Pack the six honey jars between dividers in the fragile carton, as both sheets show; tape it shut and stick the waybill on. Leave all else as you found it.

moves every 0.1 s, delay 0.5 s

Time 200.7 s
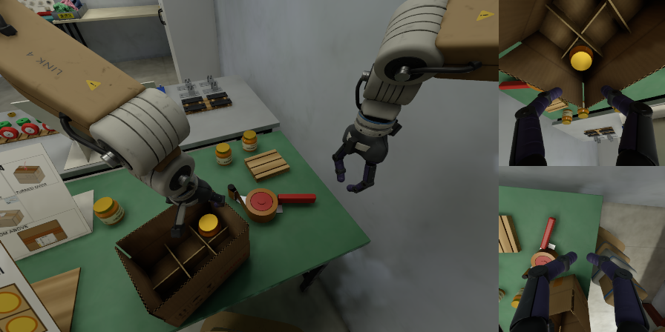C547 R561595325503600496540495408014t500484646i500515647e587509283 L474606318501594535400500501062t500539646i500460646e433508305

L446532509497488502500
L449537511499487502500
L450537512502484502500
L447536512503481503500
L444531510504478503500e478534492
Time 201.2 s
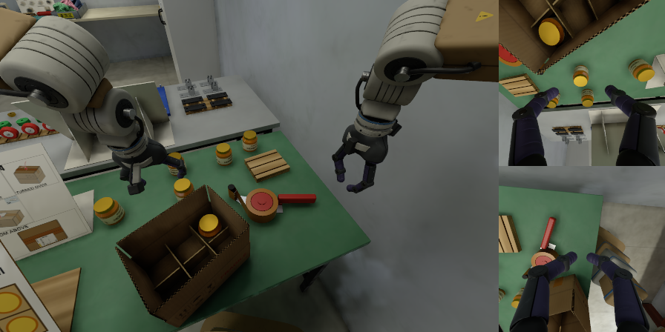C547 R561595325503600496540495408014t500484646i500515647e588509283 L447598329495596527404503473073t500545646i500455646e405507296

L441527507505477503500e477533488
L439523502505477503500e478526484
L443517499505479504500e482520484
L463509498503486503500e489516490
L487501499e498506499
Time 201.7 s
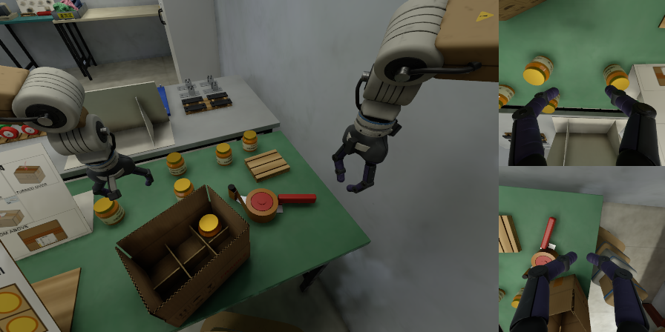C547 R561595325503600496540495408014t500484646i500515647e588509283 L419617335486596523414500449073t500545646i500455646e390523293

hold
hold
hold
hold
hold
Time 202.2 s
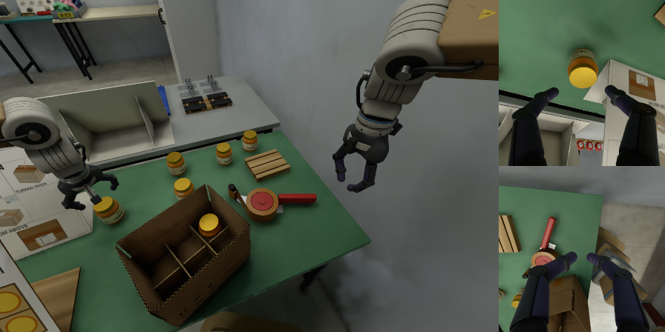C547 R561595325503600496540495408014t500484646i500515647e588509283 L391628336474594521437500422073t500545646i500455646e380535286

L502497499
hold
hold
hold
L500513499i500501500
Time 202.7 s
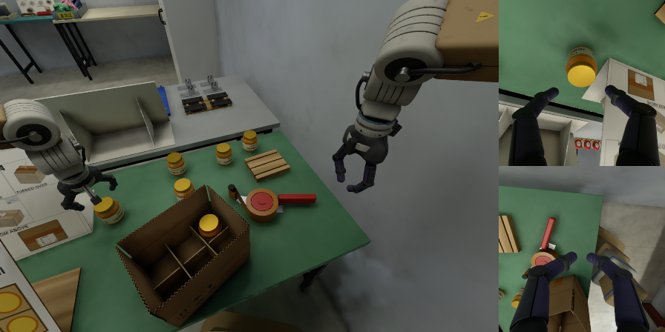C547 R561595325503600496540495408014t500484646i500515647e588509283 L390628336473594521438500422073t500545646i500455646e380535286

L500527500t500495500i500508500e504517507
L500527500i500505500e505518506
L501519499t500493500i500509500
L501508498t500484498i500522496
L501501498t500499500i500499500
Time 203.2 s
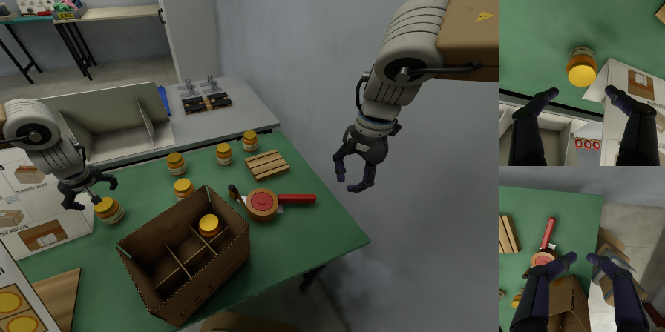C547 R561595325503600496540495408014t500484646i500515647e588509283 L391628336473594521438500422073t500545646i500455646e380535286

Lt500504500
Lt500497500i500505500
Lt500484498i500522496
Lt500475494i500536489
Lt500496499i500505499
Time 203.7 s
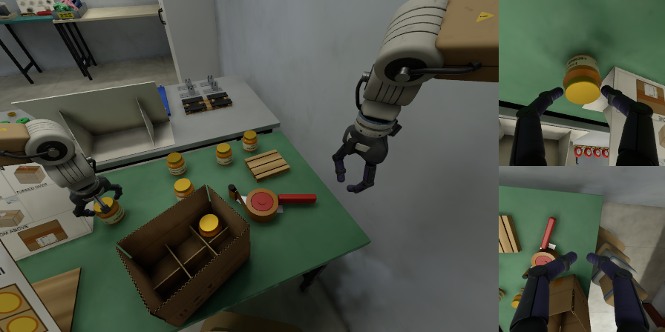C547 R561595325503600496540495408014t500484646i500515647e588509283 L390639336473594521438500422053t500536646i500466646e381542288

Lt500487497i500518495
Lt500478494i500531490
Lt500475493i500535488
Lt500474492i500536487
hold
